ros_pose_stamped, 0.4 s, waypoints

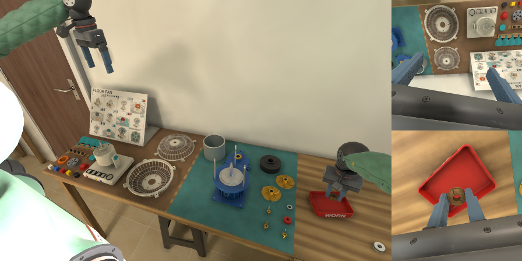R 792 -463 849, 0 0 -100, -4 100 0, 29. L 516 348 1334, 0 0 -100, 8 100 0, 110. Base. Camera 107 -363 1571, 64 49 -59, 56 -82 -8
right_pose: {position: {x: 0.7915, y: -0.4629, z: 0.8489}, orientation: {x: 0.020, y: -1.000, z: -0.001, w: 0.001}}
right_gripper: {position: 0.0288}
left_pose: {position: {x: 0.5159, y: 0.3479, z: 1.3345}, orientation: {x: 0.038, y: 0.999, z: -0.001, w: 0.001}}
left_gripper: {position: 0.1100}
base: {forward: 0.0000, left: 0.0000, turn_left: 0.000}

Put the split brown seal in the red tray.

right_pose: {position: {x: 0.7928, y: -0.4634, z: 0.8033}, orientation: {x: 0.020, y: -1.000, z: -0.002, w: -0.001}}
right_gripper: {position: 0.0173}
left_pose: {position: {x: 0.5161, y: 0.3476, z: 1.3347}, orientation: {x: 0.032, y: 0.999, z: 0.001, w: -0.003}}
base: {forward: 0.0002, left: 0.0000, turn_left: 0.000}
